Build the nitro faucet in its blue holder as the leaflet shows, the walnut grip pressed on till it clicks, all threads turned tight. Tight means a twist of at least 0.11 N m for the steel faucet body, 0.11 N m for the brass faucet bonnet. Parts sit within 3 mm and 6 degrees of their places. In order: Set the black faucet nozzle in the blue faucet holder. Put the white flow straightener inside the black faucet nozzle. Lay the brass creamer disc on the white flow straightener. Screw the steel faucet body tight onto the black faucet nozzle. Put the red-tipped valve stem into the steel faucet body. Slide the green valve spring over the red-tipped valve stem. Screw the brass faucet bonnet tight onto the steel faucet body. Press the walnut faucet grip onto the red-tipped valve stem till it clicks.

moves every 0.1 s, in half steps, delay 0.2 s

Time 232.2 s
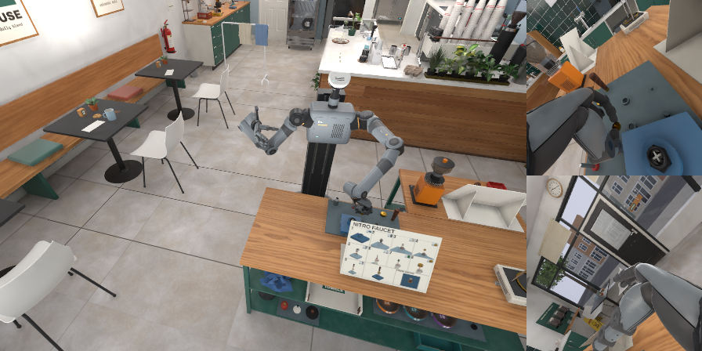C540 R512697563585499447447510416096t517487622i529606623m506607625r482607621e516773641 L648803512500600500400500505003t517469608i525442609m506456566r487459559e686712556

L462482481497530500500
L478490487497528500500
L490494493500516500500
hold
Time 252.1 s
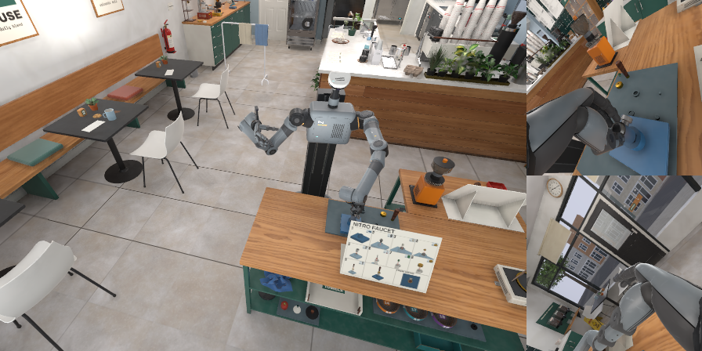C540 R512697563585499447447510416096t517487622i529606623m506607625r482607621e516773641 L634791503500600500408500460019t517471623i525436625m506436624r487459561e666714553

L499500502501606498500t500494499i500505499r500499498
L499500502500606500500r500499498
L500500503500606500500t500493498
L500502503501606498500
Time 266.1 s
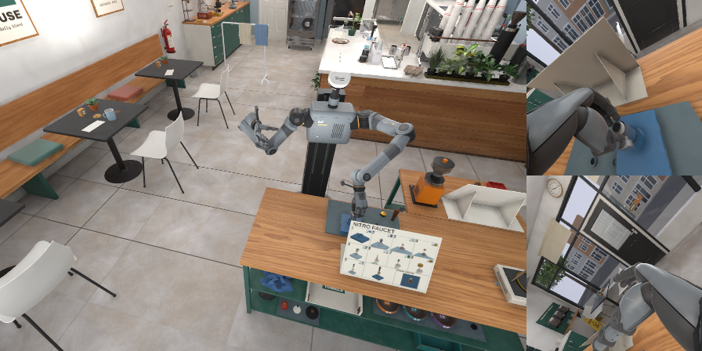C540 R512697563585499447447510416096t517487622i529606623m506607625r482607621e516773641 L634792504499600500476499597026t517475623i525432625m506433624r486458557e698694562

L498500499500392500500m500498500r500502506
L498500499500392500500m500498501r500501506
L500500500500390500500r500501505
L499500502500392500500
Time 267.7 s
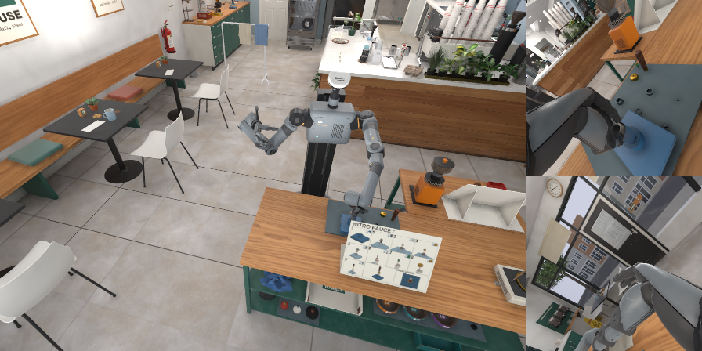C540 R512697563585499447447510416096t517487622i529606623m506607625r482607621e516773641 L634791503500600500433500426018t517471623i525437625m506436624r487460563e661720554

L500500500500592497500r500499498
L499498502500604500500
L499498502501606498500t500494499r500499499
L500500500501606498500t500493499i500505499r500499499
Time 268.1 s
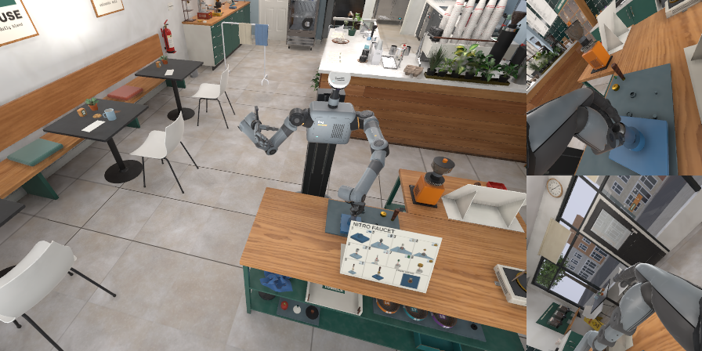C540 R512697563585499447447510416096t517487622i529606623m506607625r482607621e516773641 L634791503500600500405500468018t517471623i525437625m506436624r487459559e666714553

L500500500501606498500t500492498r500499498
L500498503501606498500
L500500503500606500500
L500502503500606500500m500502499r500499499
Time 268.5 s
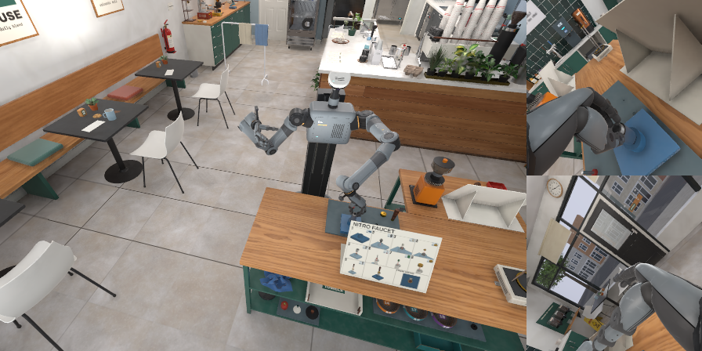C540 R512697563585499447447510416096t517487622i529606623m506607625r482607621e516773641 L634791503500600500412500547018t517471624i525437625m506436624r487458558e678703554

L500502503501606498500e568468528
L500502503501606498500
L500502503502600501500
L503504502502586501500
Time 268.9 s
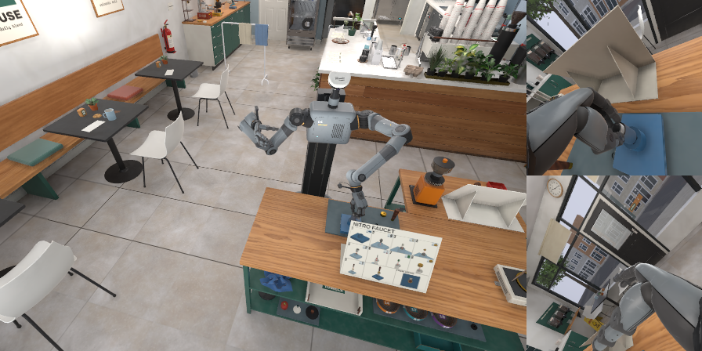C540 R512697563585499447448510416096t517487622i529606623m506607625r482607621e516773641 L634791504501600500475500597018t517471623i525437625m506436624r486457557e693695559

L503504502502576501500e528488519
L503504500500560500500t500496499i500503499
L502502497499528502500t500499500i500501500m500501500
L501504498502492501500t500501500i500499500m500499500
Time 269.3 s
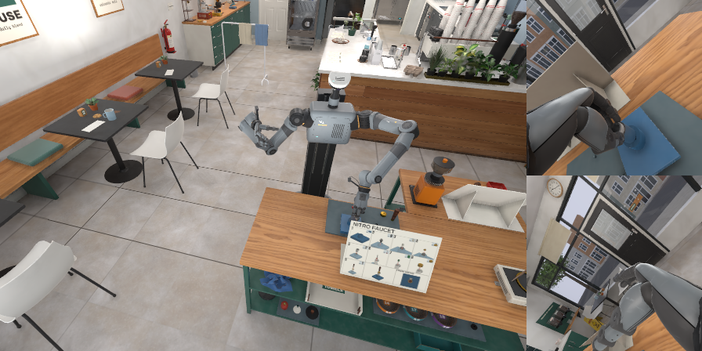C540 R512697563585499447447510416096t517487622i529606623m506607625r482607621e516773641 L634791504501600500538500592018t517470623i525436625m506436624r486457557e704692565

L500502500503454500500t500502500i500499500m500498500
L500502500502430501500t500502500i500498500m500498500
L498498496499412502500t500503500i500498500m500497500
L498498496500400500500t500503500i500496500m500497500
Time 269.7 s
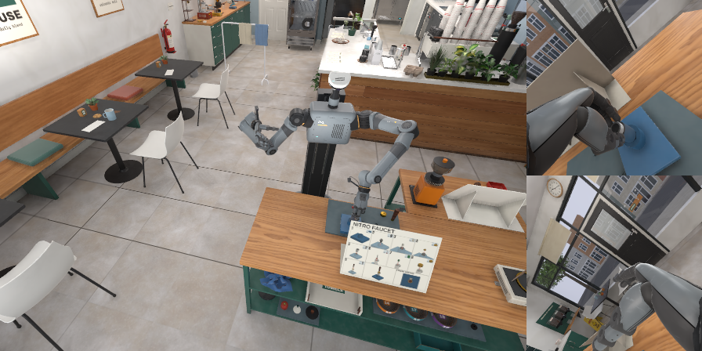C540 R512697563585499447447510416096t517487622i529606623m506607625r482607621e516773641 L634792504500600501524499597022t517472623i525435625m506434624r486457557e703691565

L500496497500394500500t500502500m500498500
L500498497500392500500i500497500r500501503
L498500499498390499500r500501505
L497500500500390500500t500501500i500500499r500501505
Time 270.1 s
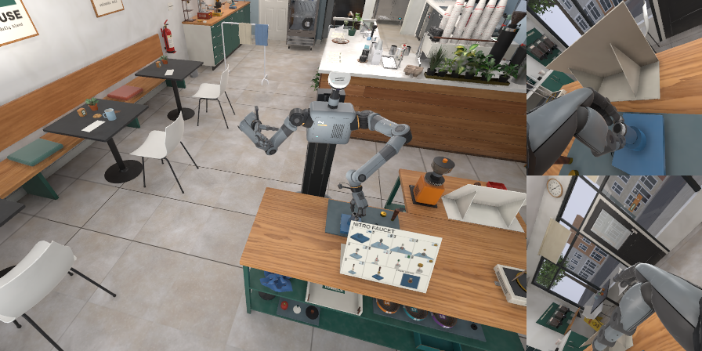C540 R512697563585499447447510416096t517487622i529606623m506607625r482607621e516773641 L634791504499600500451499587028t517475623i526431625m506431624r486457557e692694559

L497500500500392500500r500501505
L500500500500392500500r500501504
L500500500500392500500r500501504
L500500500499394502500
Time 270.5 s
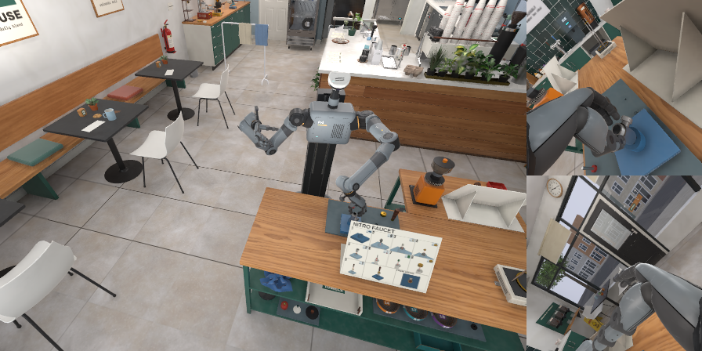C540 R512697563585499447447510416096t517487622i529606623m506607625r482607621e516773641 L634791503500600500403500523029t517476623i526431624m506431624r487459563e677703554

L502502501499394502500t500495500i500504500m500504500
L503500500499394502500
L503500500500424500500i500504500m500504500
L503500500500470500500t500496500i500504500m500504500
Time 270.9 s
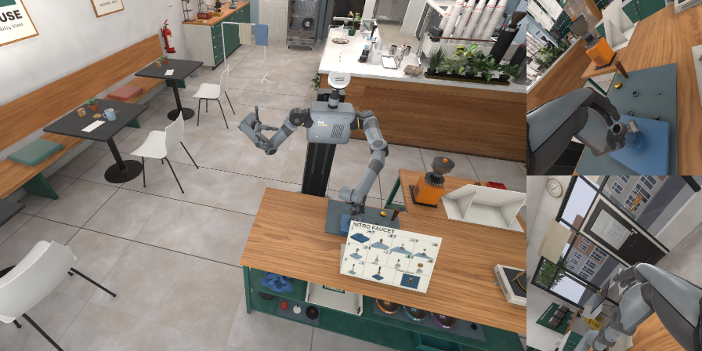C540 R512697563585499447447510416096t517487622i529606623m506607625r482607621e516773641 L634791504500600500417500444024t517474623i525433624m506433624r487459566e665715554

Lt500501500i500504500
Lt501498499i500499500m500499500
Lt501494498i500501499m500500499r500500498
Lt501491498m500501499r500500497
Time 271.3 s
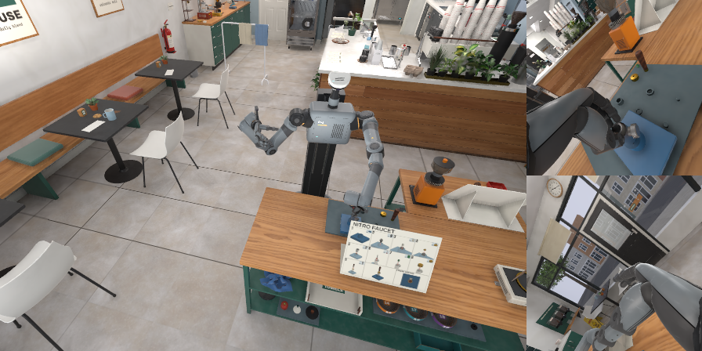C540 R512697563585499447447510416096t517487622i529606623m506607625r482607621e516773641 L634791504500600500433500426020t516473624i525436625m506436624r487459566e661720554

Lt501493499i500503499m500503499r500500497
L500500500500504500500r500500497
L500500500500540500500r500500497
L500502500500584500500i500504499r500500497
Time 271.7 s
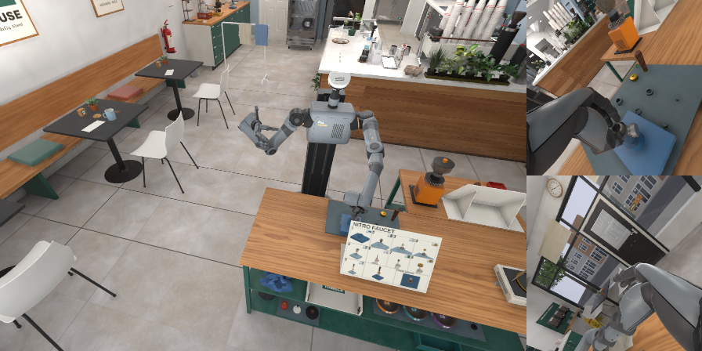C540 R512697563585499447447510416096t517487622i529606623m506607625r482607621e516773641 L634791503500600500432500427018t516470623i525435624m506436624r487459563e661719554

L499502502501604498500r500500497
L499500502501606498500
L500500500501606498500r500499497
L500500500501606498500
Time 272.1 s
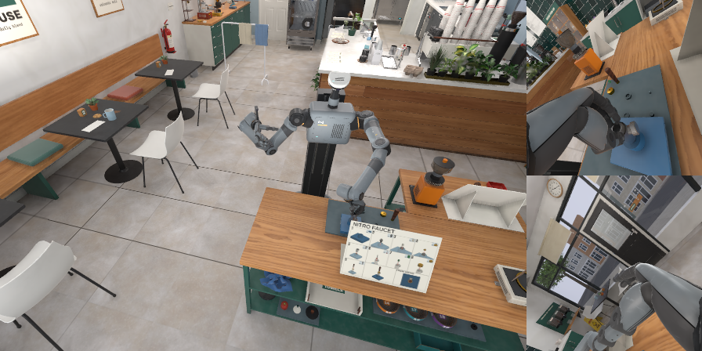C540 R512697563585499447447510416096t517487622i529606623m506607625r482607621e516773641 L634791503500600500402500480018t517470623i525435624m506436624r487459559e667712553

L502500501501606498500
L500502503500606500500r500499499
L500502503500606500500
L500504503501606498500
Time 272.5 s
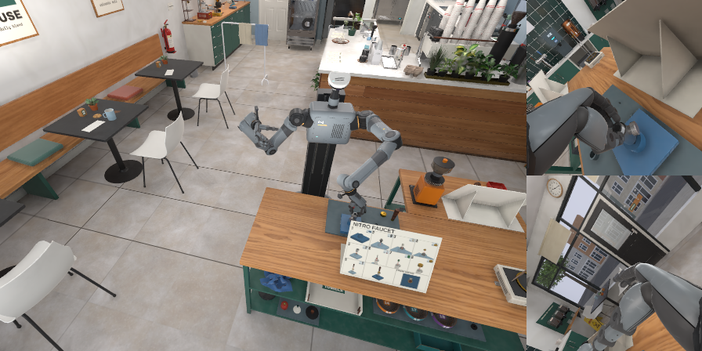C540 R512697563585499447448510416096t517487622i529606623m506607625r482607621e516773641 L634791503500600500419500558017t517470623i525436624m506436624r487458557e680701555

L500504503501606498500e567472530
L500504503503604500500
L502504501502592501500t499494499
L503506502502576501500e534490521
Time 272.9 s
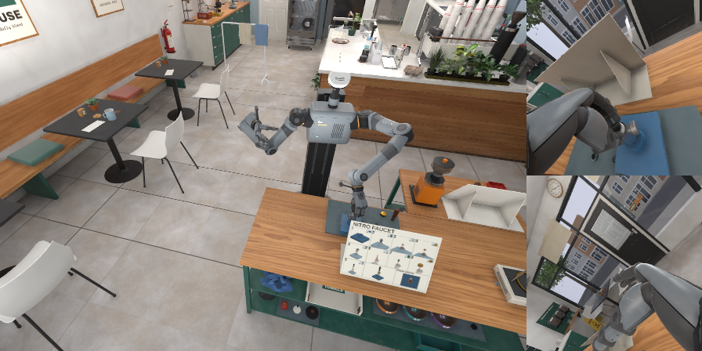C540 R512697563585499447448510416096t517487622i529606623m506607625r482607621e516773641 L634791504501600500497500600017t517470623i525436624m506436624r486458556e698693562

L503506502500566500500t499495499i500502500
L501504498500542500500t500498499i500501500m500501500
L502504497502512501500t501501500i500501500m500501500
L501506498503474502500t501502500i500499500m500499500
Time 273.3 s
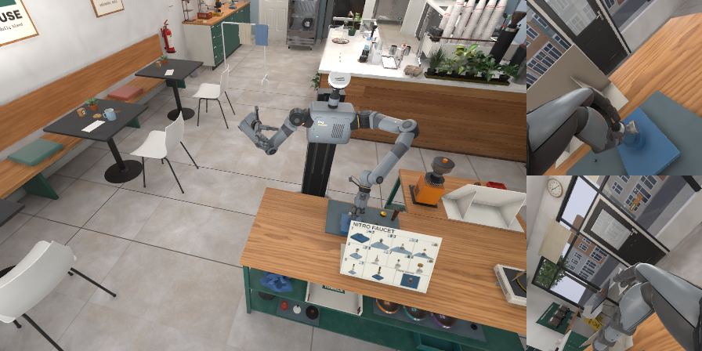C540 R512697563585499447447510416096t517487622i529606623m506607625r482607621e516773641 L634791504501600499542500591017t517469623i525435624m506436624r486457556e704691566

L500504500502438501500t500502500i500498500m500498500e480508486
L498502499500418500500t500502500i500498500m500497500
L499498494499404502500t500502500i500498500
L499498494499394502500
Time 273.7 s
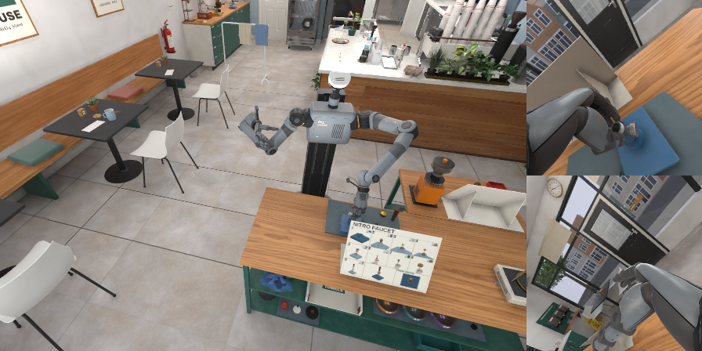C540 R512697563585499447447510416096t517487622i529606623m506607625r482607621e516773641 L634792505500600500517500599022t517472623i525433624m506434624r486457556e703692565

L500498497500390500500t500502500m500499500r500501502e422520465
L498498499500388500500t500502500m500499500r500501504
L497498498500388500500r500501504
L498502499500390500500m500499500r500501505
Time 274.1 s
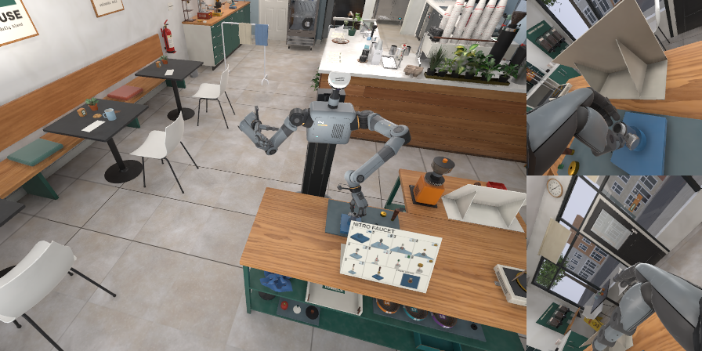C540 R512697563585499447447510416096t517487622i529606623m506607625r482607621e516773641 L634791504499600500443500582026t517474623i525432624m506432624r487458558e691695559

L499502502500392500500i500499500r500501505
L499500502500392500500t500501500r500501504
L500500500500392500500r500500503
L500500500499394502500t500497500i500503500m500502500r500500502
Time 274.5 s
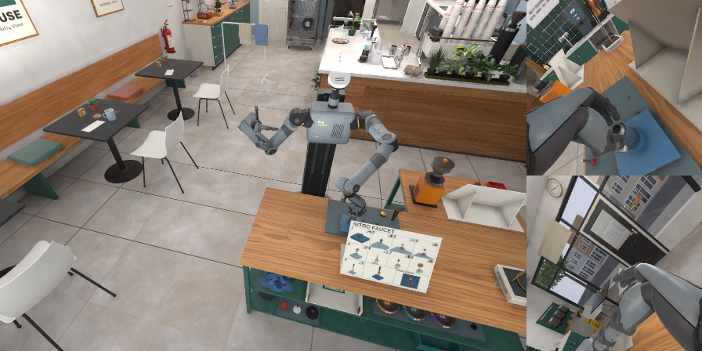C540 R512697563585499447447510416096t517487622i529606623m506607625r482607621e516773641 L634792503500600500401500513028t517475623i526431624m506431624r487460564e675705554

L502500501499394502500t500495500i500504500m500504500
L503500502499404502500i500504500
L503502500500446500500t500496500i500504500m500504500
L503500500500486500500t500501500i500504500m500504500
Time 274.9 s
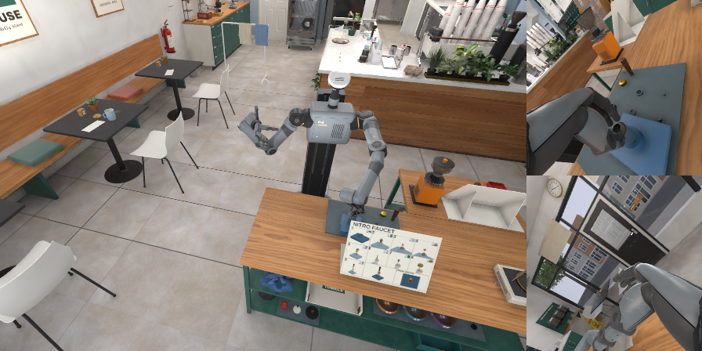C540 R512697563585499447447510416096t517487622i529606623m506607625r482607621e516773641 L634791504500600500423500437022t517472623i525434624m506434624r487460566e664716554

L502500501t500498500i500501500m500499500
Lt501493498i500501499m500500499r500500498
Lt501491498i500502499m500501499r500500497
Lr500500497
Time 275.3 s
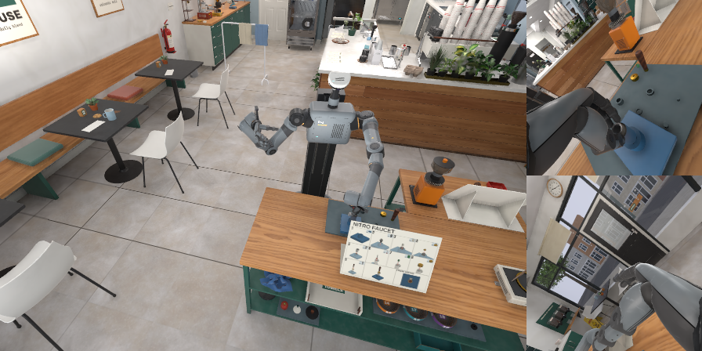C540 R512697563585499447447510416096t517487622i529606623m506607625r482607621e516773641 L634791504500600500433500426020t516473624i525436625m506436624r487460566e661720554

L501500498500510500500i500504499m500503499r500500497
L500500500500550500500r500500497
L500500500500588500500r500500497
L500500500501604498500r500500497
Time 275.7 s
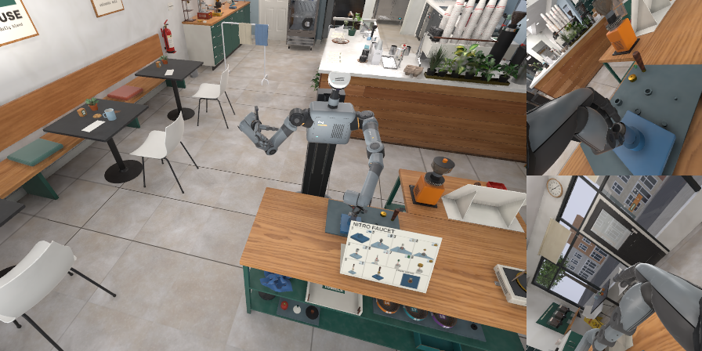C540 R512697563585499447447510416096t517487622i529606623m506607625r482607621e516773641 L634792503500600500421500438018t517470623i525436624m506436624r487460562e663717554

L500500500501608498500
L500500500501606498500m500502500r500499498
L499500502501606498500
L500500503501606498500
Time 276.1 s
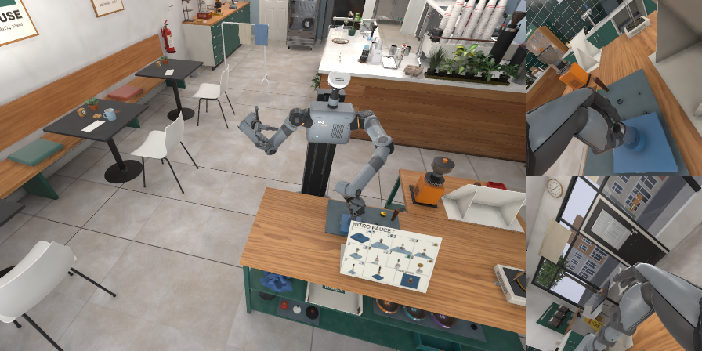C540 R512697563585499447447510416096t517487622i529606623m506607625r482607621e516773641 L634791503500600500400500505018t517470623i525436624m506436624r487460559e671709553

L500500503500606500500r500499498
L500502503500606500500
L500502503501606498500e571468528
L500502503501606498500
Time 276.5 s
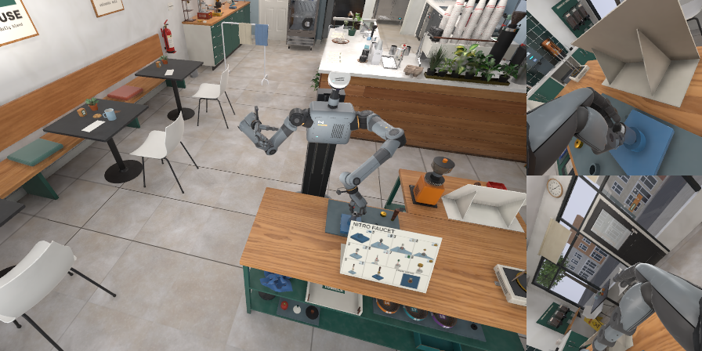C540 R512697563585499447448510416096t517487622i529606623m506607625r482607621e516773641 L634791504500600500435500576018t517470623i525436624m506436624r487458557e684698556

L502504501502602501500
L502504501502588501500
L503504502500574500500e528486519
L502504501500564500500t499496499r500499500
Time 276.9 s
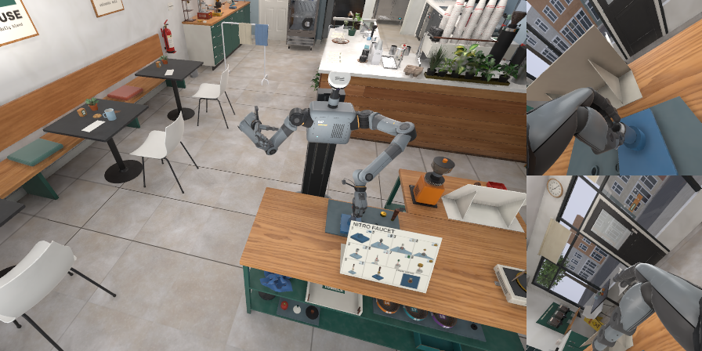C540 R512697563585499447448510416096t517487622i529606623m506607625r482607621e516773641 L634792504500600500508500600017t518470623i525436624m506436624r487458556e700693563

L501502498502536501500t499499500i500502500m500501500r500499500
L501504498502504501500t499501500i500501500m500499500r500501500
L500504500502466501500t499502500i500500499m500498500r500501500
L498504499502434501500t499502500i500499500m500497500
